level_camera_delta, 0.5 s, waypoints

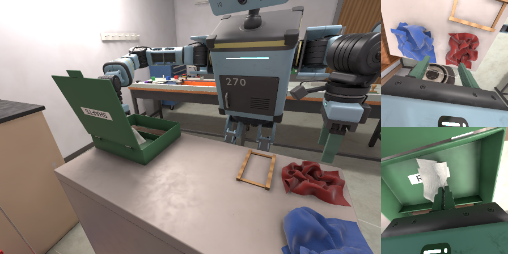R -329 344 707, 4 100 -2, -88 4 48, 4. L 310 242 350, 0 100 -1, 49 1 87, 70. Base. Camera 420, -2 44 90, 100 5 0

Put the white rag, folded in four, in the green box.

R470523516497500495496 L500500500 B500500500
